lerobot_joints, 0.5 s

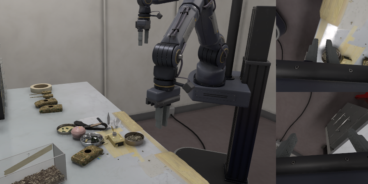R joints -46 42 -7 73 -10 79 43, 439 77 279, 0 0 -100, 0 100 0, 110. L joints 62 29 -17 79 4 54 -108, 197 686 91, 0 0 -100, 51 86 0, 16. Torso joints 469. Camera 72 1397 426, 27 -91 -31, -96 -29 3
{"right_j1.pos": -46.3, "right_j2.pos": 41.7, "right_j3.pos": -7.4, "right_j4.pos": 72.9, "right_j5.pos": -10.4, "right_j6.pos": 79.0, "right_j7.pos": 43.5, "right_grip.pos": 100, "left_j1.pos": 61.8, "left_j2.pos": 28.9, "left_j3.pos": -16.7, "left_j4.pos": 78.6, "left_j5.pos": 4.0, "left_j6.pos": 53.9, "left_j7.pos": -107.8, "left_grip.pos": 14, "t1.pos": 468.8}

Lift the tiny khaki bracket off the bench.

{"right_j1.pos": -46.4, "right_j2.pos": 41.7, "right_j3.pos": -7.4, "right_j4.pos": 72.9, "right_j5.pos": -10.4, "right_j6.pos": 79.0, "right_j7.pos": 43.5, "right_grip.pos": 100, "left_j1.pos": 64.7, "left_j2.pos": 38.8, "left_j3.pos": -15.6, "left_j4.pos": 62.2, "left_j5.pos": 5.8, "left_j6.pos": 60.4, "left_j7.pos": -107.8, "left_grip.pos": 14, "t1.pos": 468.8}
